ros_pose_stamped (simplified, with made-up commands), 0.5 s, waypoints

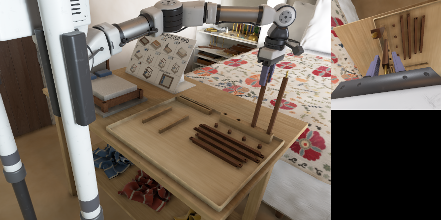R 735 -434 244, 1 0 -100, -97 26 -1, 34. Base. Camera -175 -510 571, 77 40 -49, 49 -87 5
pose: {position: {x: 0.7350, y: -0.4335, z: 0.2441}, orientation: {x: -0.609, y: 0.793, z: -0.001, w: 0.003}}
gripper: {position: 0.0343}
base: {forward: 0.0000, left: 0.0000, turn_left: 0.000}

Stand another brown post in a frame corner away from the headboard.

pose: {position: {x: 0.7351, y: -0.4336, z: 0.2356}, orientation: {x: -0.609, y: 0.793, z: -0.002, w: 0.003}}
gripper: {position: 0.0063}
